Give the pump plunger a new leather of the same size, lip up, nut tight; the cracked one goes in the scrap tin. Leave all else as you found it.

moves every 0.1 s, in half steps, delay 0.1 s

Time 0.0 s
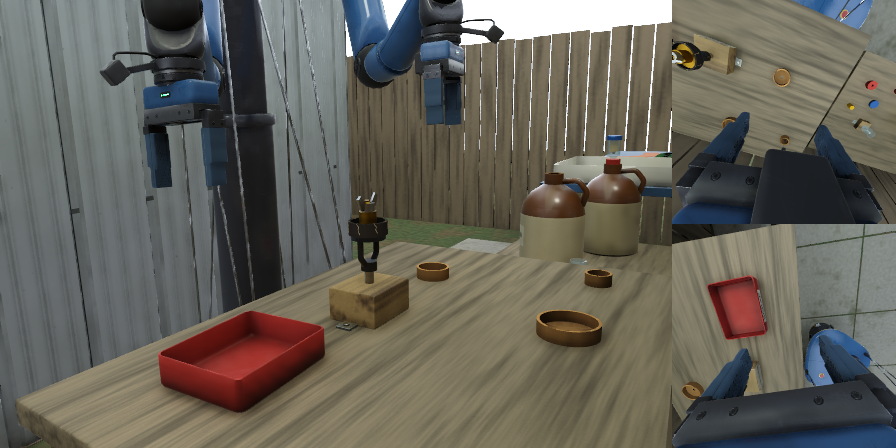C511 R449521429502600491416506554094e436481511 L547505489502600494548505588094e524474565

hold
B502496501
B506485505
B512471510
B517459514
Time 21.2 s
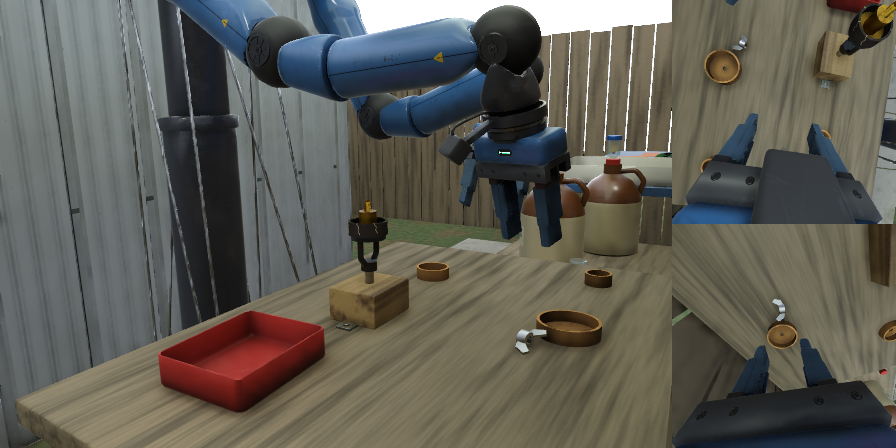C511 R557539408521597515443500582045e481477447 L559539460471590467421497561072e524501538

R500538500e500540500 L500538502e500540500
R500540500e500540500 L500538500e500540500
R500540500e500540500 L498540500e500540500
R500540500e500540500 L498540500e500540500
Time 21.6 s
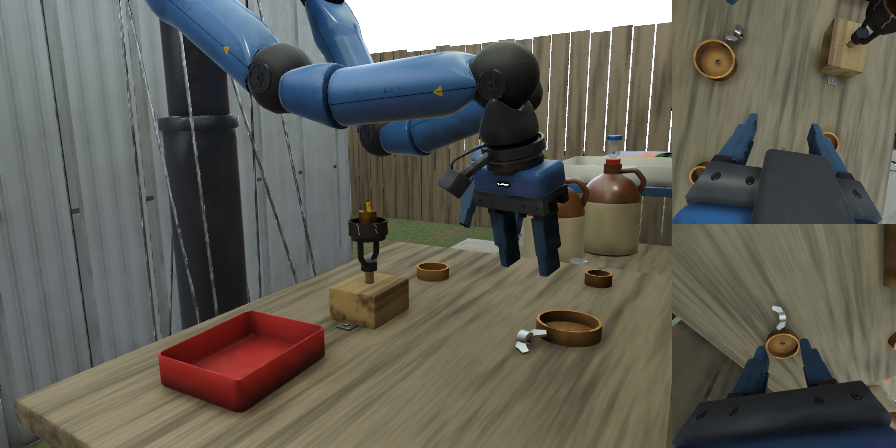C511 R557548408521597515443500582045e481486447 L559548460471590467421497561072e524510538

R500538500e500540500 L500538500e500540500
R500536502e500542500 L500536500e500540500
R500532502e500542500 L500532502e502540498
R500524500e500538500 L500524502e502536498
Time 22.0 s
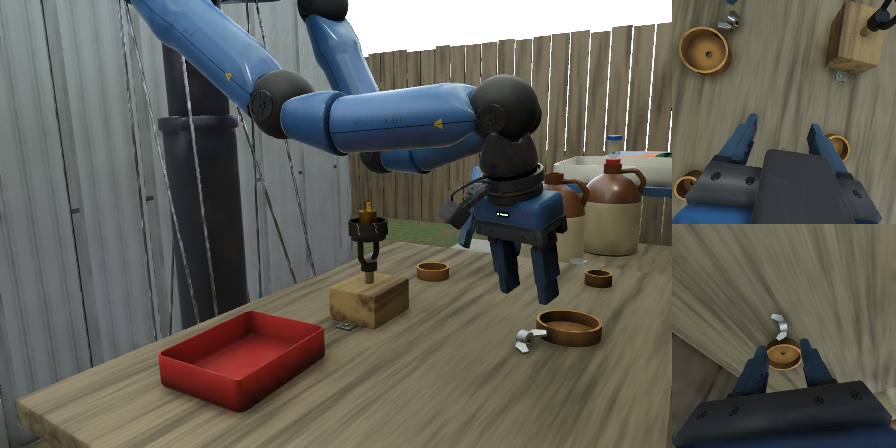C511 R557557408521597515443500582045e481495447 L559556460471590467421496561072e524519538

R500514500e500522500 L500512500e502520498
hold
hold
hold
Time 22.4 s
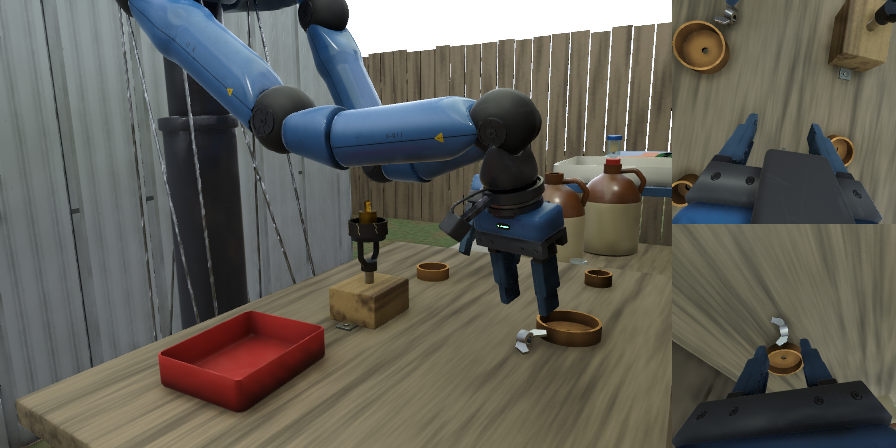C511 R558560408521597515443500582045e481500447 L559558460471590467421497561072e524524537

hold
L500502500
R498508500
R498526500
R498540500
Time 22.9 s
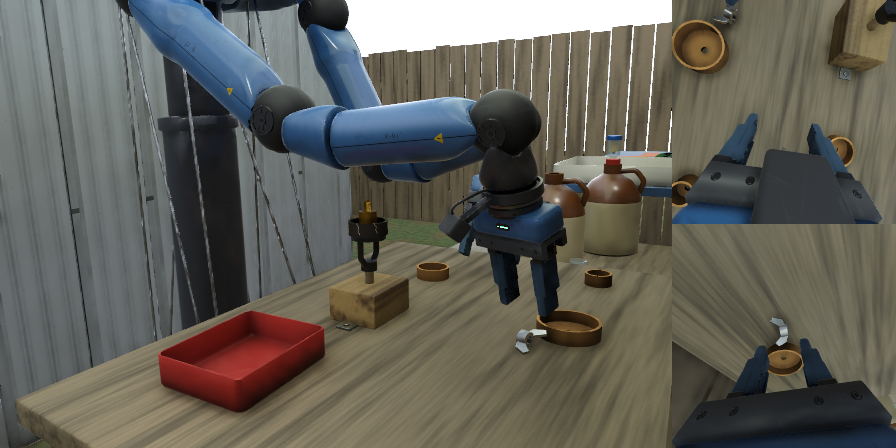C511 R557561408521597515443500582045e481500447 L559559460471590467421497561072e524524538

R500544500
R500542500
R500532500
R500518500
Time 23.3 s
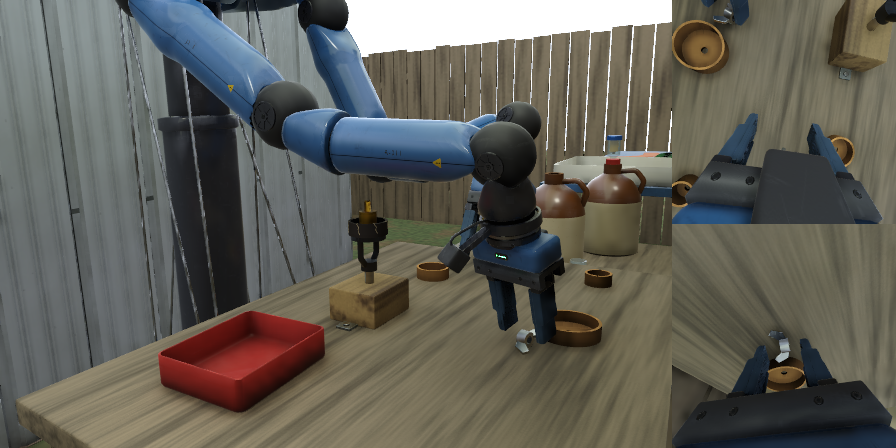C511 R557570408521597515443500582045e482498446 L559559460471590467421497561072e524524538

R500508500
hold
hold
R500500500500500500466
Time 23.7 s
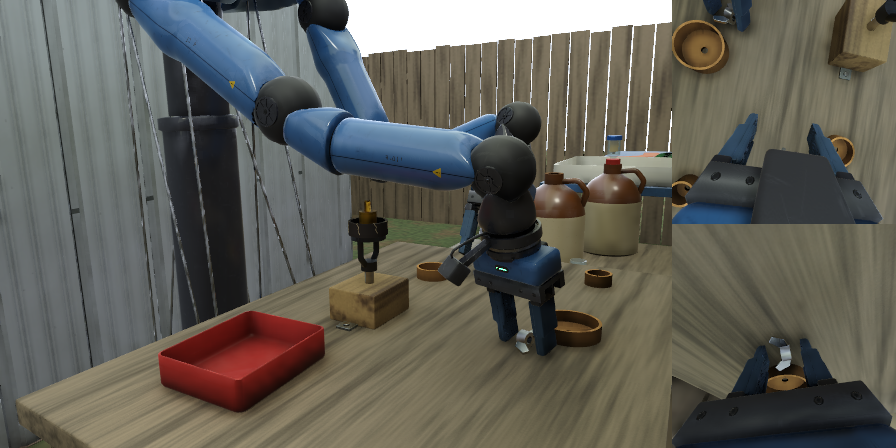C511 R557572408521597515443500582045e482497446 L559559460471590467421497561072e524524538

hold
hold
hold
hold
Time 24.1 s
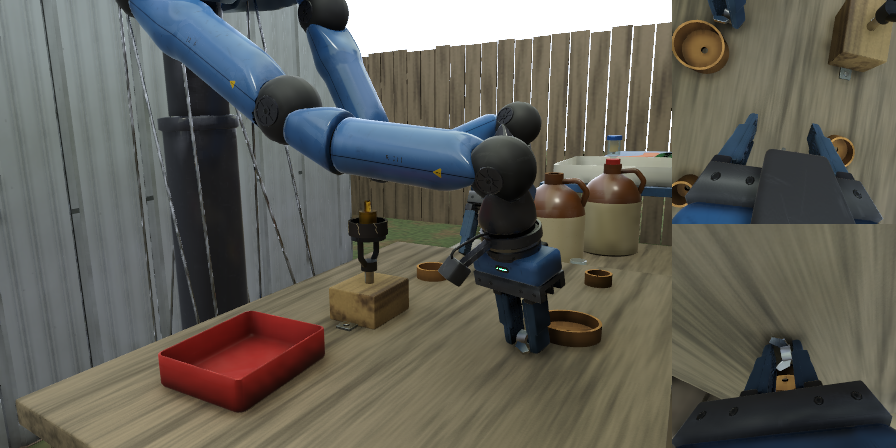C511 R557572408521597515443500582018e483497446 L559559460471590467421497561072e524524538

hold
R500490502
R500472502
R500458500
